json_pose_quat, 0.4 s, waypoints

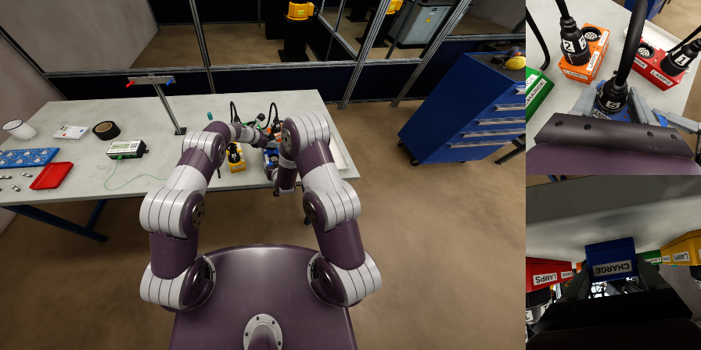R 541 -65 43, 86 11 -50, -13 99 0, 75. L 645 -60 93, 42 -66 -62, -84 -54 0, 54. Camera 15 -2 695, 58 -1 -82, -2 -100 0
{"right": {"position": [0.541, -0.065, 0.043], "rotation": [0.497, -0.056, 0.866, 0.030], "gripper": 0.075}, "left": {"position": [0.645, -0.060, 0.093], "rotation": [0.207, 0.791, -0.432, 0.380], "gripper": 0.054}}

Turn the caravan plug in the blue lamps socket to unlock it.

{"right": {"position": [0.541, -0.065, 0.042], "rotation": [0.494, -0.057, 0.867, 0.025], "gripper": 0.065}, "left": {"position": [0.644, -0.059, 0.094], "rotation": [0.145, 0.853, -0.296, 0.406], "gripper": 0.044}}
